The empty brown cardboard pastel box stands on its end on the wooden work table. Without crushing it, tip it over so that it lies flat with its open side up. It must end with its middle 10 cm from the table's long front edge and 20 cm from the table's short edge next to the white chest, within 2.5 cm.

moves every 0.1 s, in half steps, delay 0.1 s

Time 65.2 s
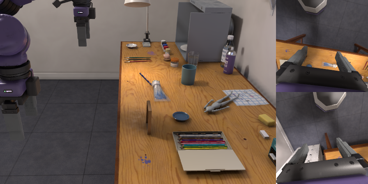C527 R433594386500600500496500600094e374550327 L450575500500600500496500600094e372543521

hold
L509510489499500496500
L523528473499500488500
L542552451501500480500
L560574431502500470500
L573586418502500463500
L579594413501500458500e524514493
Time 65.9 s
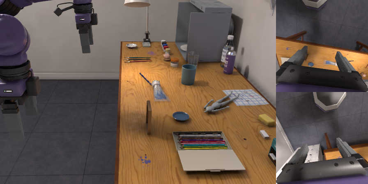C527 R433594386500600500496500600094e374550327 L457583492511599501495500600094e374544521

L584594413502500456500e528516488
L585594415501500454500
L587594418501500451500
L588594420500502450500
L590592426501502447500
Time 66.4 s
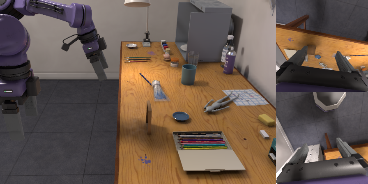C527 R433595386500600500496500600094e374550327 L472600478536593503494499600094e379546517

L592588432501502447500e538512438
L588582444502500448500e536512428
L583572455501500451500
L567558467499502460500
L553544479498502468500
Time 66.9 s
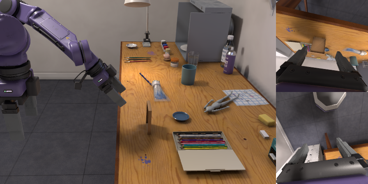C527 R433595386500600500496500600094e374550327 L490618465566575505494499600094e387549505

L537528490500502478500
L522516497
hold
hold
L501500502499500498500
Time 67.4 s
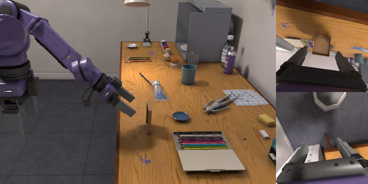C527 R433595386500600500496500600094e374550327 L498624463576565504495500600094e390550496

hold
hold
hold
L516512499
L533526499
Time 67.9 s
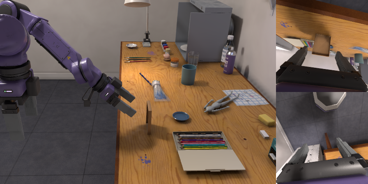C527 R433595386500600500496500600094e374550327 L498624463577564504495500600094e390550496

L549542501
L557548503
L553544503
L547538502
L534528501
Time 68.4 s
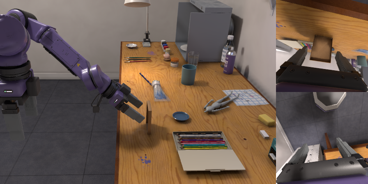C527 R433595386500600500496500600094e374550327 L508632463576564504495500600094e398561494

L524520501e519532499
Le512520504
hold
hold
L500500500500500500497
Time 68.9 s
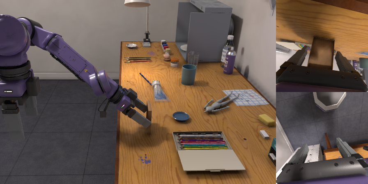C527 R433595386500600500496500600094e374550327 L512635463577564504495500600094e400565494

hold
L500500500500500500497
hold
L500500500500500500497
hold
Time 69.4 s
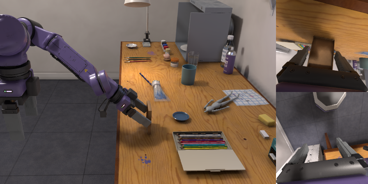C527 R433595386500600500496500600094e374550327 L512635463577564504495500600085e400565494

L500500500500500500497
hold
L498500501500500500497
hold
L500500500500500500497
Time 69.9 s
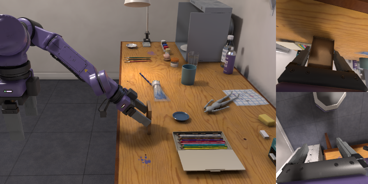C527 R433595386500600500496500600094e374550327 L512635463577564504495500600079e400565494

hold
hold
hold
L500492500497496502500
L497484499491490504500
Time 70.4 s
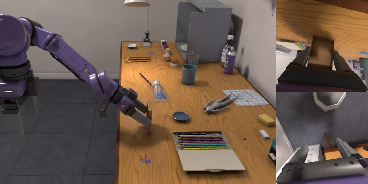C527 R433595386500600500496500600094e374550327 L512635463577564504495500600077e400565494

L496474498481482508500
L495472496473474511500
L494472494468468514500
L492476491467466515500
L491480489467466515500
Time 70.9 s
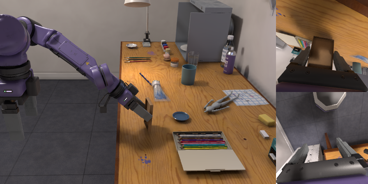C527 R433595386500600500496500600094e374550327 L511630463571570505477516596077e400565495

L488482486467466515500
L489486483466466513500
L488490482464466514500
L487494480464466514500
L487496477465468516500
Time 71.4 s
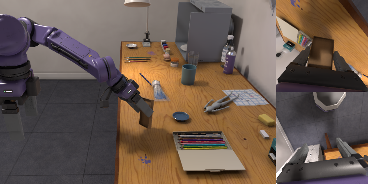C527 R433595386500600500496500600094e374550327 L509627459563578503453535582077e401565494

L488500474467468515500
L488500474467466515500
L489502473466466513500
L489504473466466513500
L491506472466466513500e509518496
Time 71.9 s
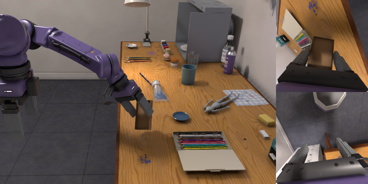C527 R433595386500600500496500600094e374550327 L506627454555584497433546558077e402567492

L493506471467466515500
L494506470465466516500
L494508470465466516500
L496510469464466514500
L496512469466466513500
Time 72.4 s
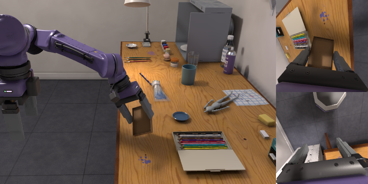C527 R433595386500600500496500600094e374550327 L505629448548587489418549529077e403572490

L499512469466468513500
L500514471466468513500
L502514470466468513500
L503514472466466513500
L503516472467466515500
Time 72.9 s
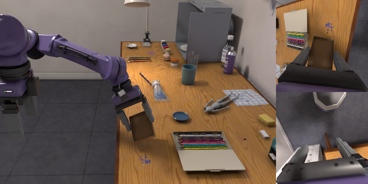C527 R433595386500600500496500600094e374550327 L505632442543587478410544497077e405576488

L504518473467466515500
L507520474465466516500
L506522477464466514500
L507524478464466514500
L508526480466466513500
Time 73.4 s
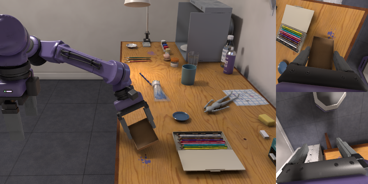C527 R433595386500600500496500600094e374550327 L506635438541586468410532470077e406580487

L508528483466466513500
L507528486466466513500
L507526488466466513500
L506524491467468515500
L506520494470470513500
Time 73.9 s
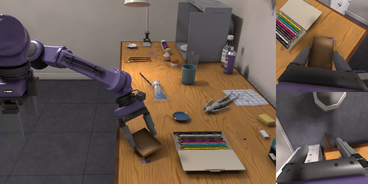C527 R433595386500600500496500600094e374550327 L508641434542580457420511441077e407585488

L503516498476476511500
L502518499483484507500
L500518500
L500518500
L500512500
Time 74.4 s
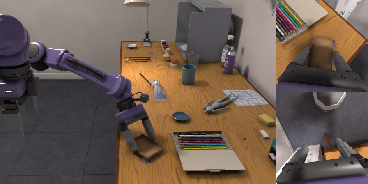C527 R433595386500600500496500600094e374550327 L508645434543577453427500432077e408587490

L500508500
hold
hold
hold
L500500500500500500517
hold
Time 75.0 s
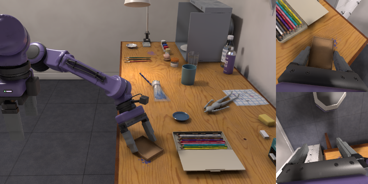C527 R433595386500600500496500600094e374550327 L508646434543577453426500432089e408587490

hold
hold
L500488500
L500470500
L498442501
L496412501e491458508
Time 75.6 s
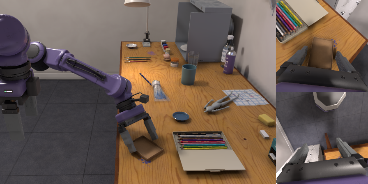C527 R433595386500600500496500600094e374550327 L508643434543577453426500432094e407585490

L488390501e489444512
L482378498e483436514
L474386498e482432512
L474402498e480440513
L478432500e483456511
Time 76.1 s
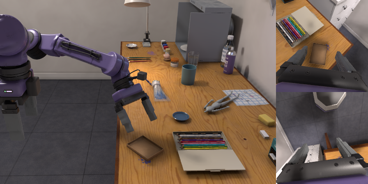C527 R433595386500600500496500600094e374550327 L505621434544576453427500432094e404573493

L486462500e492474506
Le495490503
hold
hold
hold
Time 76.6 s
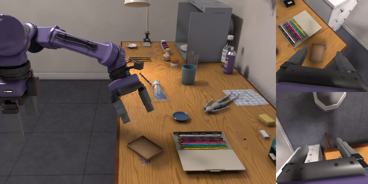C527 R433595386500600500496500600094e374550327 L503616433544577453427500432094e403570493

hold
hold
hold
hold
hold
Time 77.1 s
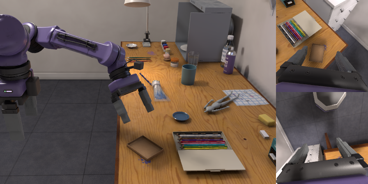C527 R433595386500600500496500600094e374550327 L503616433544577453427500432094e403570493

done
